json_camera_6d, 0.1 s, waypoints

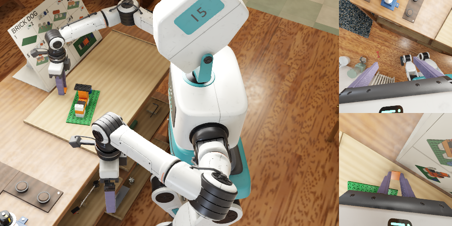R -446 -101 1837, -7 67 74, 5 -74 68, 31. L -165 209 1245, -7 67 74, -8 -74 67, 128. Base. Camera 1338, 7 -67 -74
{"right": {"position": [-0.446, -0.101, 1.837], "rotation": [-0.997, -0.079, -0.019, 0.045, -0.736, 0.676], "gripper": 0.031}, "left": {"position": [-0.165, 0.209, 1.245], "rotation": [-0.994, 0.016, -0.104, -0.082, -0.740, 0.668], "gripper": 0.128}, "base": [0.000, 0.000, 0.000]}

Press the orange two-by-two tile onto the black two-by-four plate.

{"right": {"position": [-0.441, -0.143, 1.790], "rotation": [-0.996, -0.086, -0.014, 0.054, -0.735, 0.676], "gripper": 0.000}, "left": {"position": [-0.165, 0.209, 1.245], "rotation": [-0.994, 0.016, -0.105, -0.082, -0.740, 0.668], "gripper": 0.128}, "base": [0.000, 0.000, 0.000]}
